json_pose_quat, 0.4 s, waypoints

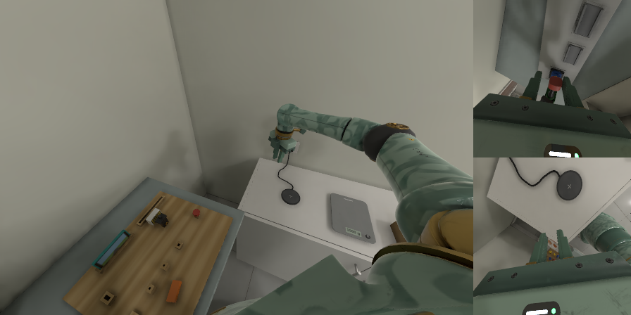R 510 -421 1050, 1 0 -100, -100 -9 -1, 20. L 177 635 965, -16 22 -96, -41 -90 -14, 40. Base. Camera 104 -34 1527, 68 -31 -67, -41 -91 0
{"right": {"position": [0.510, -0.421, 1.050], "rotation": [0.003, -0.738, 0.675, -0.001], "gripper": 0.020}, "left": {"position": [0.177, 0.635, 0.965], "rotation": [0.093, -0.969, 0.204, 0.101], "gripper": 0.040}, "base": [0.000, 0.000, 0.000]}

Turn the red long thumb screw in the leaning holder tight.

{"right": {"position": [0.509, -0.422, 1.050]}, "left": {"position": [0.169, 0.620, 0.923], "rotation": [0.092, -0.969, 0.204, 0.103]}}
